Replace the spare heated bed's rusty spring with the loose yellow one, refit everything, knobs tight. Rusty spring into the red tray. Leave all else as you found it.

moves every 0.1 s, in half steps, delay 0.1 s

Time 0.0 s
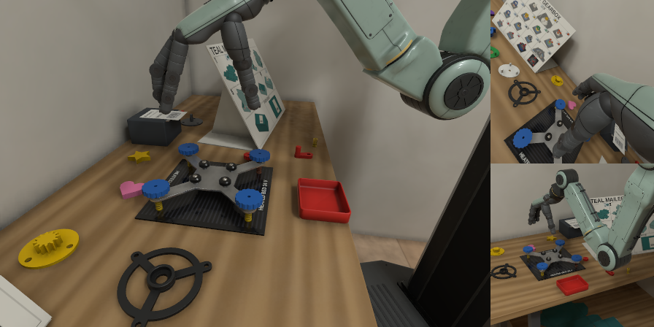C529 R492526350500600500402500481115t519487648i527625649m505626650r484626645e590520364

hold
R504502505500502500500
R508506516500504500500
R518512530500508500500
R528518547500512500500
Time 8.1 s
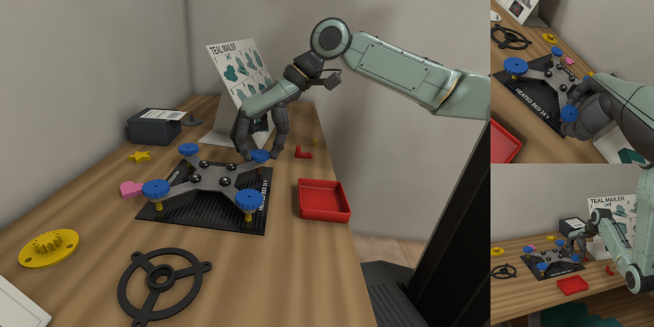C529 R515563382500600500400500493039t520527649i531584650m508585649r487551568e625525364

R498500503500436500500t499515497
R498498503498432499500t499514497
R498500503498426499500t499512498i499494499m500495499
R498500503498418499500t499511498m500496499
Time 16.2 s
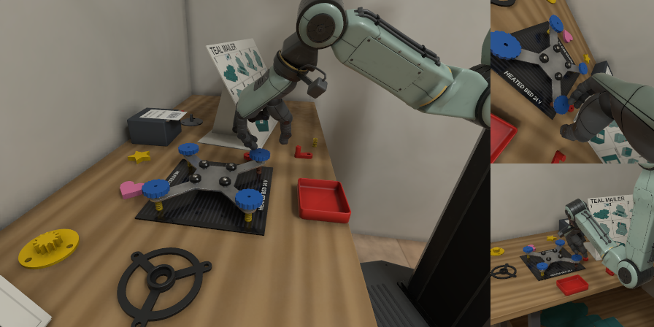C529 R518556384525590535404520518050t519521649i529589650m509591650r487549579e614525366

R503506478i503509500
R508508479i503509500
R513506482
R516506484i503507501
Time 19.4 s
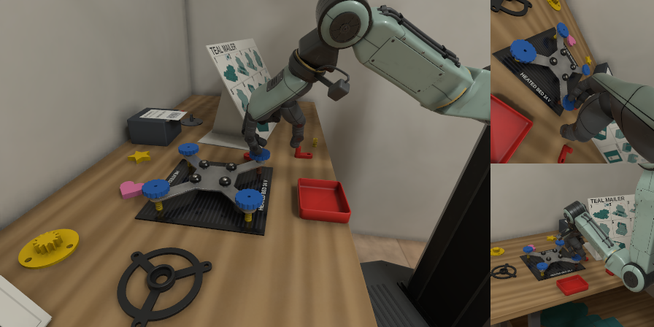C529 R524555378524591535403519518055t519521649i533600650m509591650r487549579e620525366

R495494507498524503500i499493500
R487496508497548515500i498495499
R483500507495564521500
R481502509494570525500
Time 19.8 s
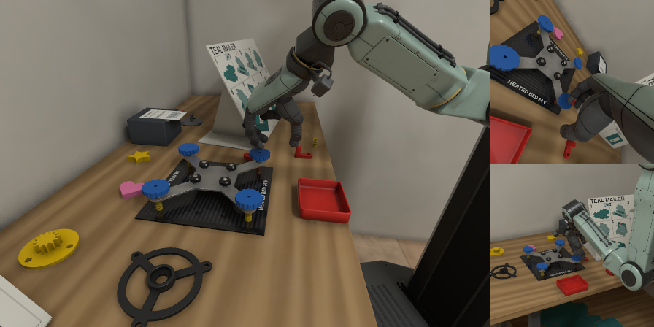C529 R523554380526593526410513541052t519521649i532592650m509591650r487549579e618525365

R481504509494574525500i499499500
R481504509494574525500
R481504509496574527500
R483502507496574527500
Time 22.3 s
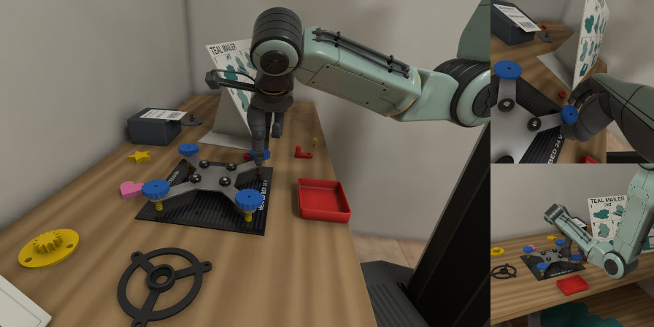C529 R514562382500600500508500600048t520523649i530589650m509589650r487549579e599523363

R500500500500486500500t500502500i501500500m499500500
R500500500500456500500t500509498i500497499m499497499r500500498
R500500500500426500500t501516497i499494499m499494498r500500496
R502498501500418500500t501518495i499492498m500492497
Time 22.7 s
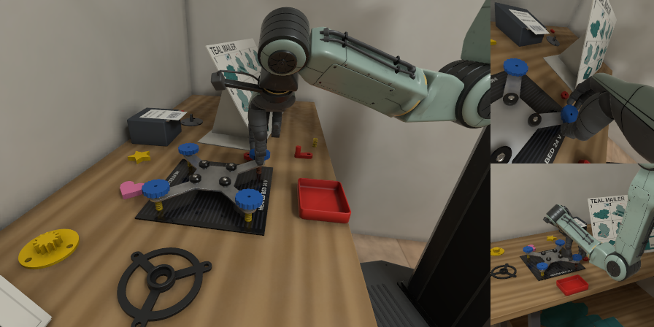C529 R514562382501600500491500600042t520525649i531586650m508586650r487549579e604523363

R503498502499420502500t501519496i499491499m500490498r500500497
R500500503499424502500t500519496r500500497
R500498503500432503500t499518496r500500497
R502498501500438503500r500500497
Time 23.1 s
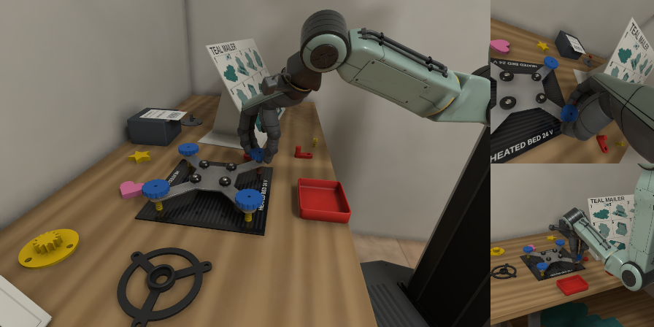C529 R514562382501600500436501577039t521527649i531584650m508585650r487549575e620525366

R500500503499440502500t498515497i499494499m500494498r500501497
R500500503499440502500t498513498i499495499m500495498r500501497
R500498503500442500500t498512498i499496499r500501497
R500500503500444500500t498511498i500497499m501496499r500501497
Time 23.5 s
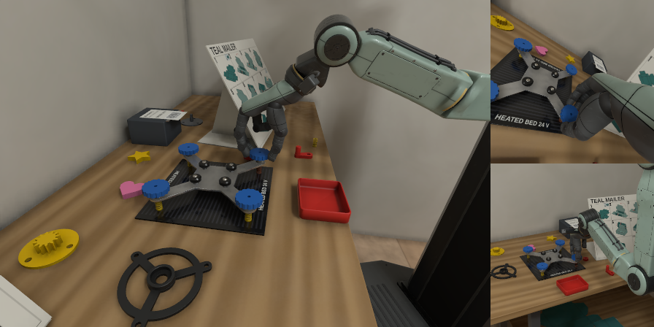C529 R514562382500600500408500540039t521526649i531584650m508585650r487550571e627524365

R500500503499444502500t498510498
R500500503499442502500r500502498
R499500502500442500500
R498500503498440499500
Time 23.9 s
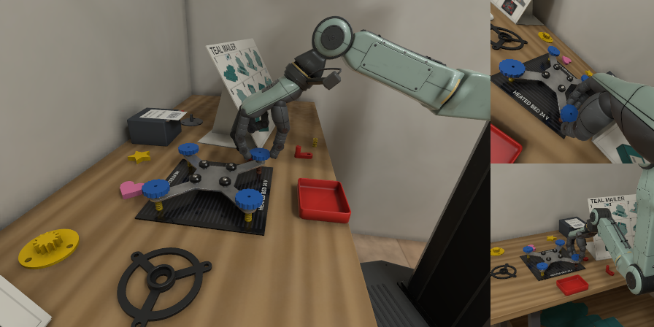C529 R515562382500600500400500497040t520526649i531585650m509586650r487551568e625525364

R498500503498436499500t498512498i499495499m500494498
R499500502500432500500t498513497
R499500502500424500500
R498500503498416499500
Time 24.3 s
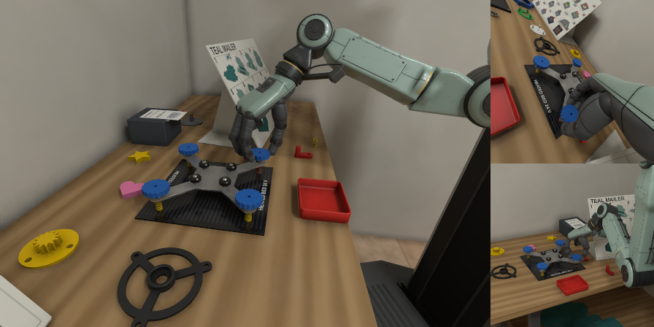C529 R515562382500600501410500457040t520526649i531584650m509585650r487552567e616525368

R498500503500410497500t500514497i499495499m499493498
R496498502500408497500t500516497i499494499m499492498
R496496502498422499500t500517497i499493499m499491498
R497494500498450499500
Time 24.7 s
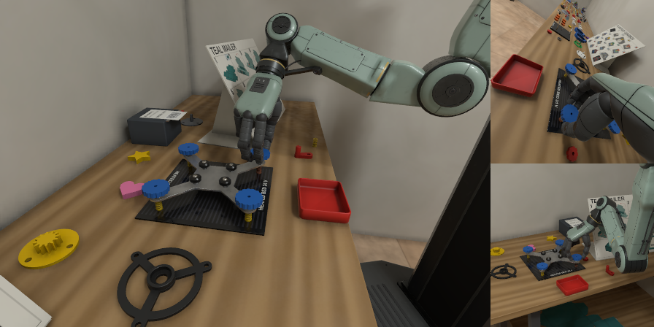C529 R515562382500600501453501411039t519527648i531584650m508586650r487552567e598522376

R497494500498474499500
Rt499515497i499494499m500492498
Rt500512498i499495499m500494498
Rt500509498i499496499m500495498
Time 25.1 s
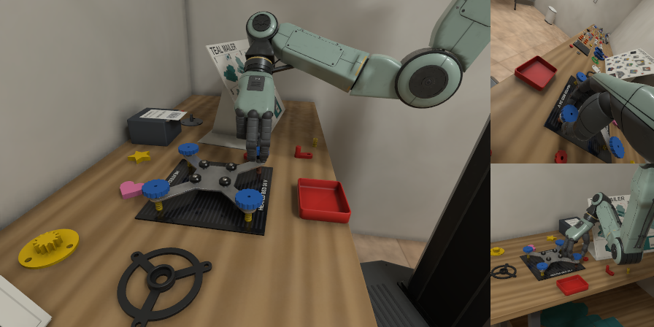C529 R514561382500600500485500401039t518527649i531584650m508586650r487552567e591520379

Rt500507499i499498499m500496498
R500496500500504500500t501513498i499495499m500492498r500499501
R500490500500512500500t502519496i499492498m500490497
R502484501500526500500
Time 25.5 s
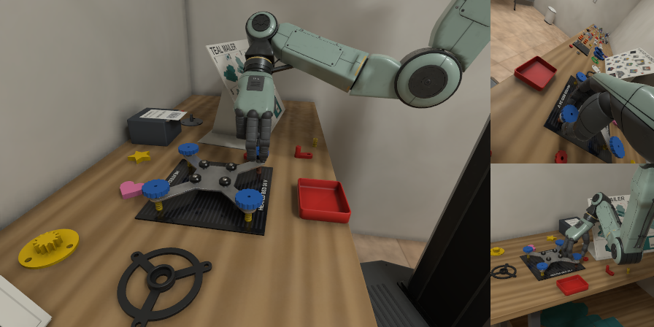C529 R514561382500600500484500401040t518526649i531584650m508586650r487552567e591520379

R502478501500540500500t502520496i499490498m500489497
R505476503500554500500
R509476509500564500500i499491498
R514480515500570500500
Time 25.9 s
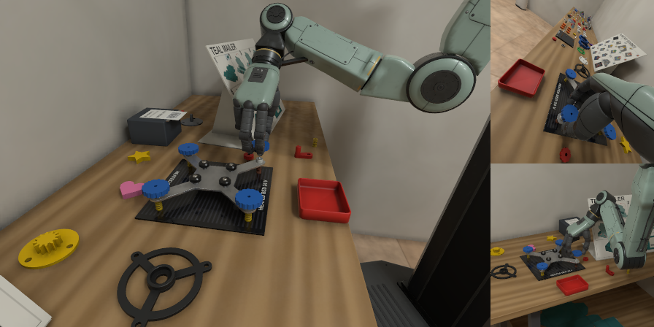C529 R515556382500600500456500410039t519527649i531584650m508585650r487551568e598522376

R519486521501574498500
R523492523503576500500
R520496524502574501500
R518498523500574500500
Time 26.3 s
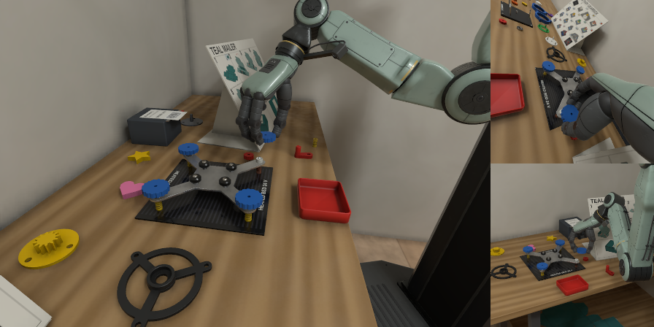C529 R518553387501600500415501447039t519527649i531584650m508585650r487551568e613524370

R517500524501574498500
R515500523503572500500
R513500519503570500500
R513502516503568500500
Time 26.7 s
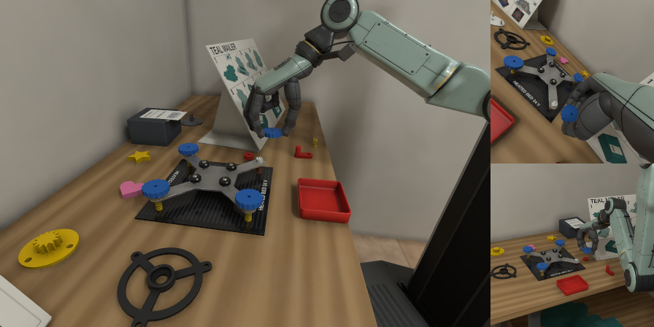C529 R522552392501600499400501501039t519527649i531584650m508585650r487551568e625525363

R516504516503566500500
R520508514503564500500
R522512513503566500500
R524516512503564500500
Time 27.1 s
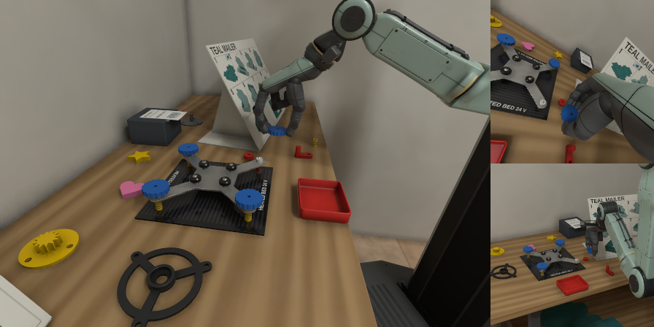C529 R526553396501600499414501550039t519527649i531584650m508585650r487551568e632524362

R521522508500556500500
R515528503500546500500
R506530502501540498500
R500530500501538498500
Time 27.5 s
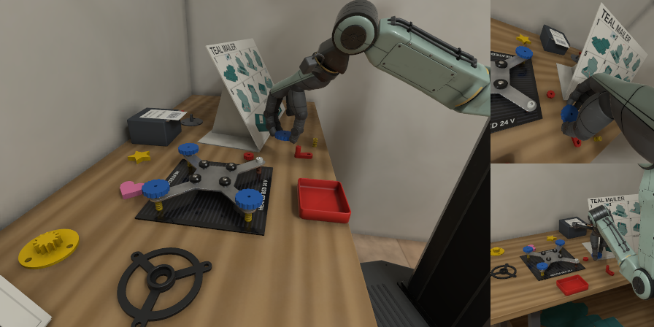C529 R530557398499600500442500582039t519527649i531584650m508585650r487551568e633524364

R498530499501532498500
R498530499500522500500
R500528500500510500500
R502528501
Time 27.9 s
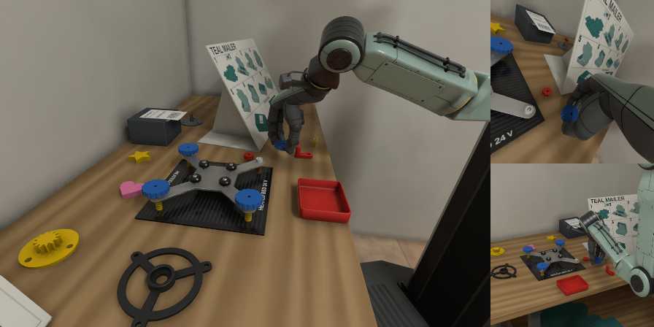C529 R530564398500600500464500593039t519527649i531584650m508585650r487551568e629524365

R503526500500496500500
R501524498500494500500
R500520500
R499516502500498500500
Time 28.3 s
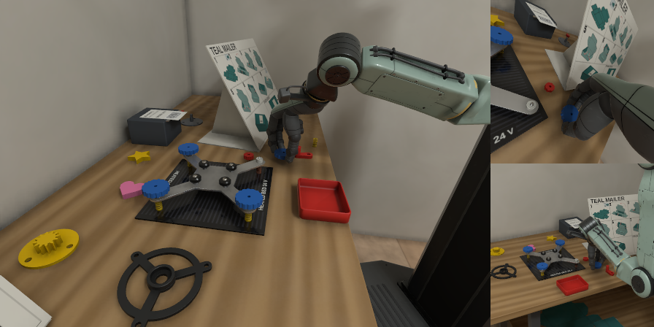C529 R530570398500600500463500593039t519527649i531584650m508585650r487551568e631524365

R500512500
R500508500
hold
hold
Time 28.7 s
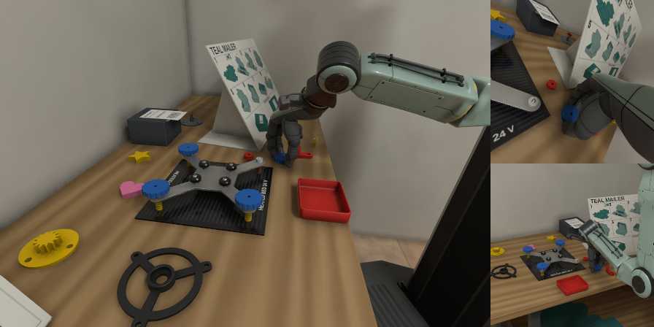C529 R530573398500600500462500592039t519527649i531584650m508585650r487551568e631524365

Rt502514497i499494499m500492498
R500502500500498500500t501504500i500498500m500498500
Rt500499500i500501500m500501500
hold
Rt500499500i500501500m500501500
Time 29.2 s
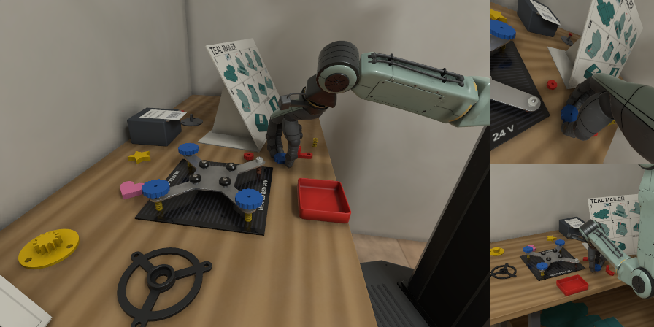C529 R530573398500600500461500592041t519525649i531585650m508587650r487551568e631524365

Ri500501500m500501500
R501494498500504500500t500496500i500503500m500503500
R501484498500508500500t500492500i500508500m500507500r500499504
R498468499500512500500t500491500i499508500m500508500r500498507
R498456499500516500500t500495500m500505500r500497508
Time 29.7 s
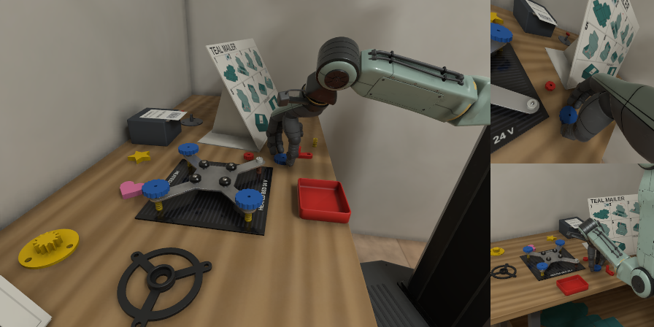C529 R530570398500600500465500594052t519520649i531591650m508592650r487550570e631524365

R497446500500520500500r500499506
R491442499501522498500t501501500r500499505
R476446495501524498500m500499500r500500503
R458458490498526499500r500500502
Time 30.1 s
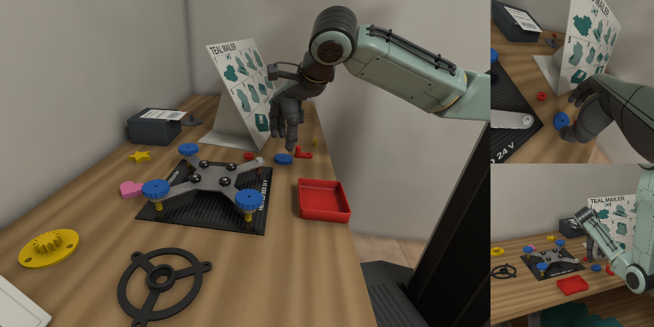C529 R530560398500600500478500597059t519517649i530594650m508595650r487548577e624525366

R434472485498526499500
R416484480501526498500
R403492478501524498500
R397498479500522500500
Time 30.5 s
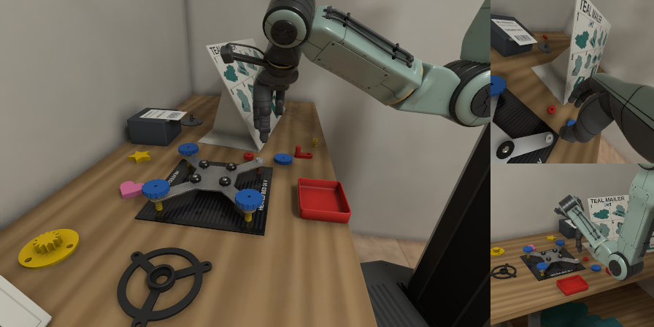C529 R514553394500600501500499600058t520518649i530594650m508595650r487548579e603523365

R397500483500522500500
R399500490499522502500
R410498492499522502500
R421500493499524502500
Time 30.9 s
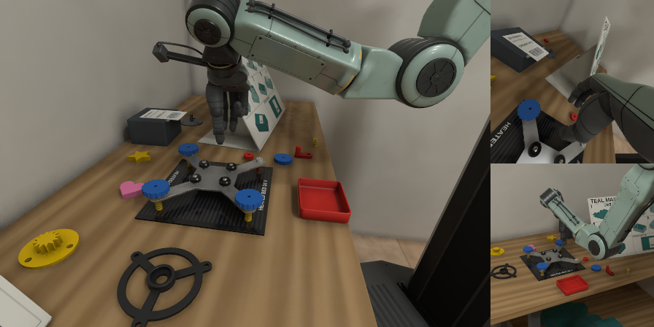C529 R494553390500600501515499599058t520518649i530594650m508594650r487548579e577515363

R429502493499526502500
R437504492499526502500
R449506493500522500500
R465506494500514500500
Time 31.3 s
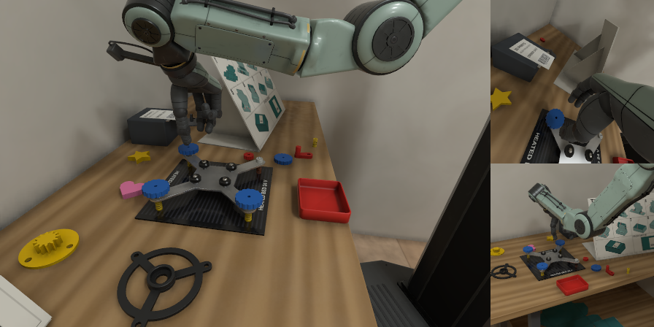C529 R476554388501600500536500593058t520518649i530594650m508594650r487548579e556502362

R481504496499508502500
hold
hold
hold
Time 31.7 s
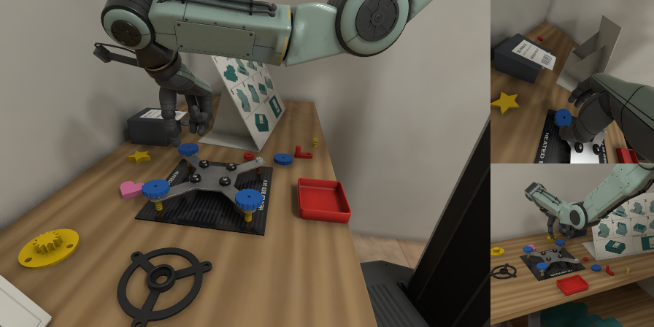C529 R472555388500600500542500591058t520518649i530594650m508594650r487548579e549496362

hold
hold
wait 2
R500508500500502500500t500502500i500498500m500497500
R497518500500506500500t500503499i500499500m500498499
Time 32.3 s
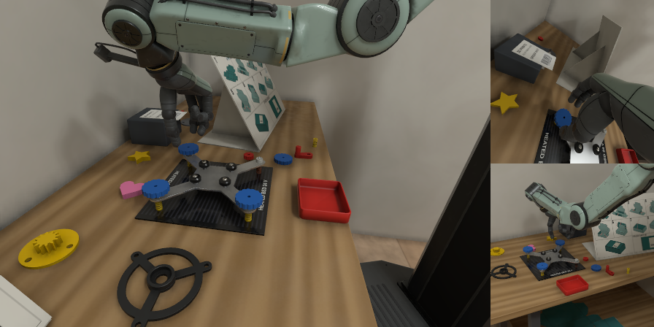C529 R472555388500600500541500591058t520518649i530594650m508594650r487548579e549496362

R497526500t500509499i500496500m500495499r500500498
R499528502500502500500t500502500i500498500m500499500r500500501
R502526501500502500500t500505500i500497500m500496500r500500499
R500518500t500497500i501500500m500501500r500500501
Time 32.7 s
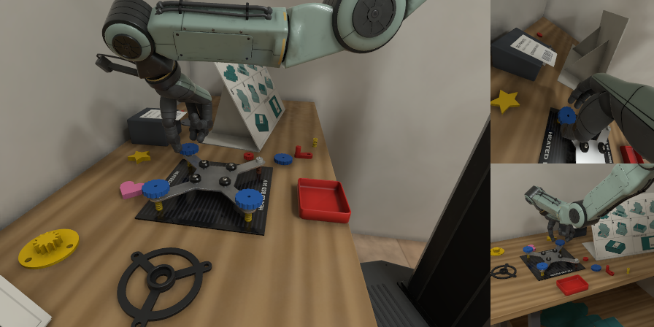C529 R472560388501600500544500590048t520524648i530591650m508590649r487548578e548495362

R500510500
Ri500501500r500500501
hold
hold
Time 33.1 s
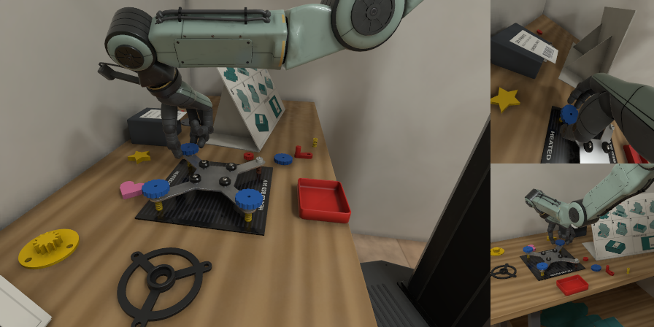C529 R472563388500600500545500590050t520522648i531591650m508591650r487548579e547494362

Rt500501500i500498500m500499500
R500500500500498500500t500505500i500495500m500495500
R500500500500494500500
R500500500500488500500i500495500m500496500
R500500500500466500500t500499500i500499500m500501500
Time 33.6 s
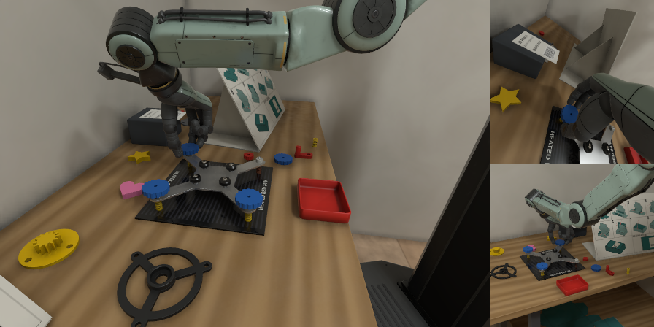C529 R472562388500600500543500590044t520524648i531588650m508588650r487548580e548495362

R501500498500444500500t500506499i500497499m500498499r500500499
R503500500500434500500t501514498i499495499m500494499r500500496
R503500500500428500500t501518497i499492499m500492498
R502500501502424501500i499492499r500500496
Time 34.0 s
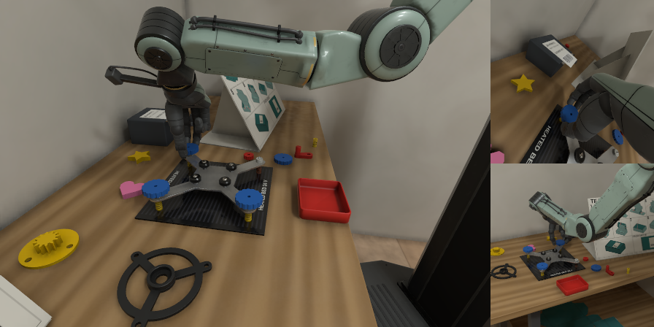C529 R472562388501600500501500600040t521526648i531585650m508586649r487549577e559505362

R502500501500422503500t500518496i499490498m500491497r500500497
R500500503499426502500r500500497
R500500503499430502500r500500497
R499500502499432502500t499519496m500491498r500501497
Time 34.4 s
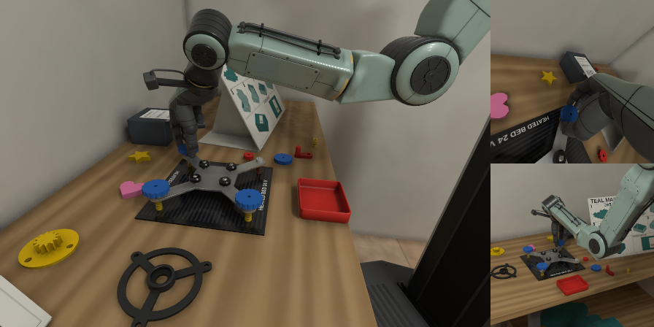C529 R472562388501600500446500584039t521527648i531584650m508585649r487549573e576515365

R500500503500434500500
R500500503499436502500r500501497
R500500503499438502500
R500500503499440502500
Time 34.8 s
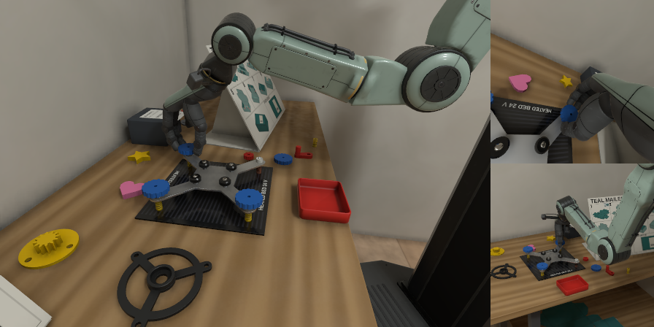C529 R472562388501600500412500548039t521526649i531584650m508585650r487550570e585518369

R499500502499440502500t499518496i499492498r500501498
R499500502499440502500
R498500503499444502500t499517497m500492498r500502499
R498500503498464499500
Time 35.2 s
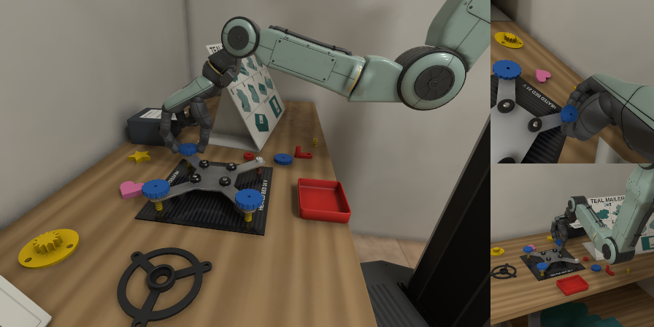C529 R472562387500600501400500505039t520526649i531584650m508585650r487551568e586519372

R498500503498486499500i499493499
Rm499493498
Rt499516497
Rt499512498i500495499m500495499
Rt500504499i500498499m500498499
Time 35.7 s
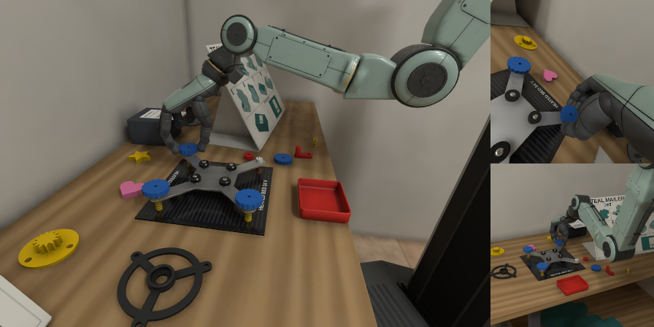C529 R472562387500600501400500493039t520526649i531584650m508585650r487552568e585518374

Rt500499500i499500500m501500500
Ri499501500m500501500
R499498502500504500500i500501500
R499488502500524500500t499500500i500501500m500501500
R500476500500548500500t499498500i500503500m500503500
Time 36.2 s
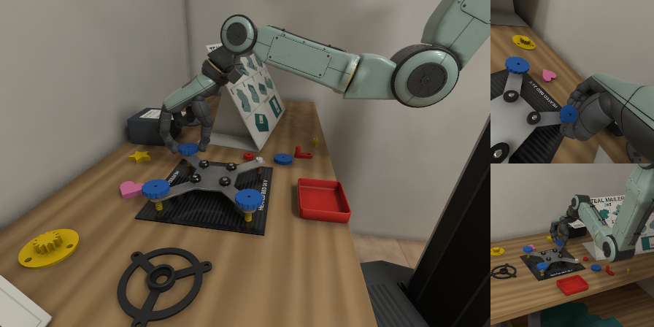C529 R472562388500600501400500494043t521524649i530586650m508586650r487552568e585518374

R501476496504558491500t499496500i500505500m500505500r500499503
R503482492511560481500r500497507
R501488491517560473500t500498500r500497508
R501492491518562464500r500498508
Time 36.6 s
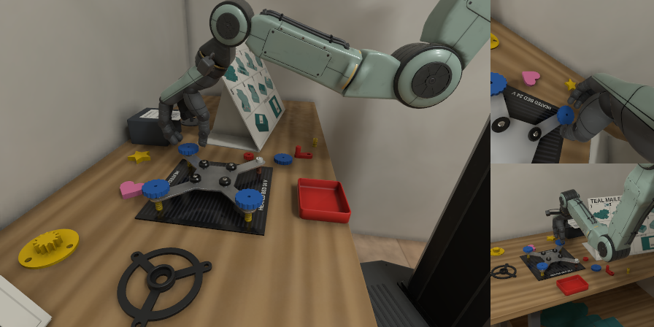C529 R473557387510599504408508539051t520520649i531590650m508591650r487550572e582517370

R503492492519562462500t500501500
R503492492517556466500r500500503
R503492492516548470500r500500502
R502498497511530481500
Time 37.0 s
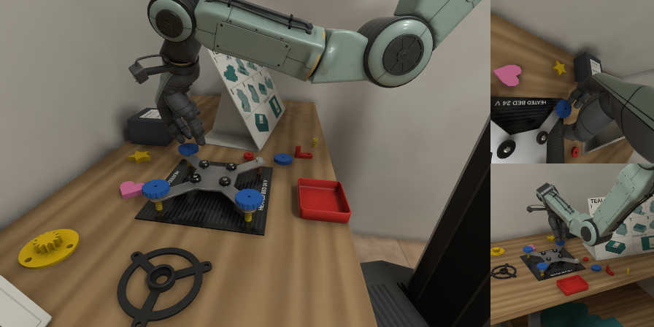C529 R475556386537593506438520576051t520521649i531591650m508591650r487549579e563508365

R501506498
R503508500500500497500
R501506498
R496508495
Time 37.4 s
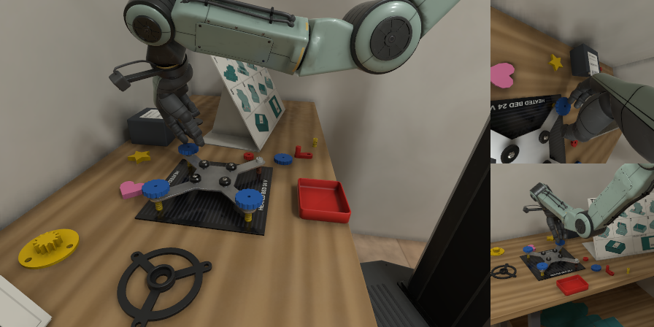C529 R475556386543590506446521581051t520521649i531591650m508591650r487548580e556502363

R491508489i500501500
R488506482
R492506480
R501506478i502503501
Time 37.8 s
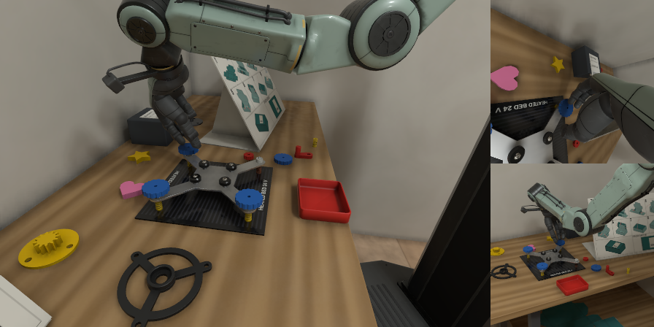C529 R474556384543590506446520582050t520521649i530590649m508591650r487548580e555501362

R506504477
R512506479
R516506484
R521508491
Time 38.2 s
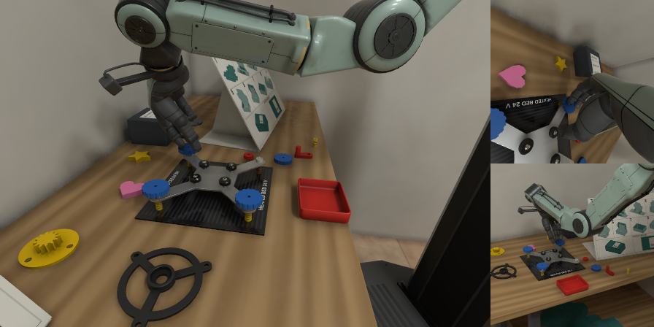C529 R475556379542590506446520582052t520521649i530592650m508591650r487548580e555501361

R523508495
R518508498
hold
R506508499
